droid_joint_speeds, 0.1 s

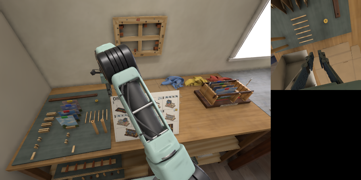R joints -28 50 -15 66 12 65 102, 619 210 183, 0 -1 -100, 100 1 0, 20. Torso joints 453. Base. Camera 3 123 746, 74 -11 -67, -15 -99 0

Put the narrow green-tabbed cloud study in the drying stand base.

[-0.32, 0.16, 0.01, -0.30, 0.00, 0.14, 0.38, 0.86, 0.000, 0.000, 0.000, 0.00]
